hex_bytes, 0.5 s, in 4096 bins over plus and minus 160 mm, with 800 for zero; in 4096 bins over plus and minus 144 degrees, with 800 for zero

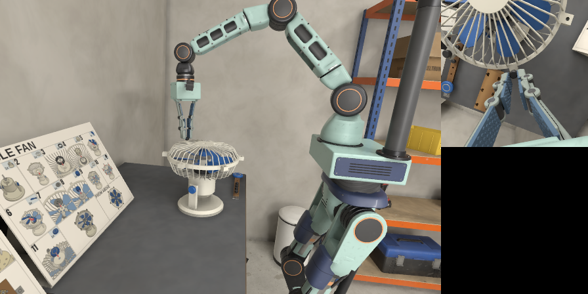R -111 217 972, 7 99 -9, -84 1 -54, 13. Base. Camera 449, 2 26 97, 100 -7 0

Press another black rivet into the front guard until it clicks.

7EE8008C2800800800FFF800800800
